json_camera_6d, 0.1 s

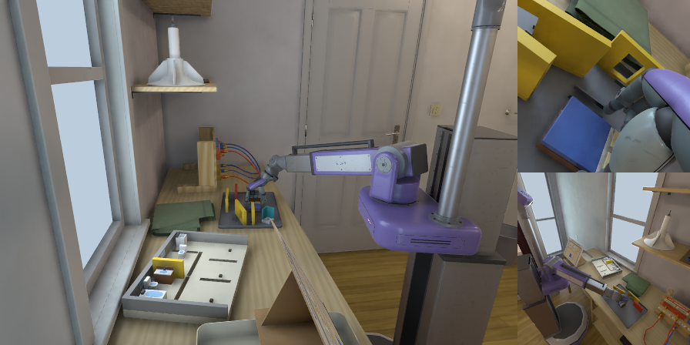R -22 150 1611, -1 95 30, -100 0 -2, 42, tips 15 6 122, 16 90 122, 7 36 86, -9 32 78, -18 32 70. Base. Camera 1471, 1 -95 -30
{"arm": {"position": [-0.022, 0.150, 1.611], "rotation": [0.017, 0.301, -0.954, -1.000, -0.004, -0.019], "gripper": 0.042, "thumb": [0.015, 0.006, 0.122], "index": [0.016, 0.090, 0.122], "middle": [0.007, 0.036, 0.086], "ring": [-0.009, 0.032, 0.078], "little": [-0.018, 0.032, 0.070]}, "base": [0.000, 0.000, 0.000]}

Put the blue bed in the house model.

{"arm": {"position": [-0.021, 0.161, 1.614], "rotation": [0.017, 0.302, -0.953, -1.000, -0.004, -0.019], "gripper": 0.042, "thumb": [0.015, 0.006, 0.122], "index": [0.016, 0.090, 0.123], "middle": [0.007, 0.036, 0.086], "ring": [-0.009, 0.032, 0.077], "little": [-0.018, 0.033, 0.071]}, "base": [0.000, 0.000, 0.000]}
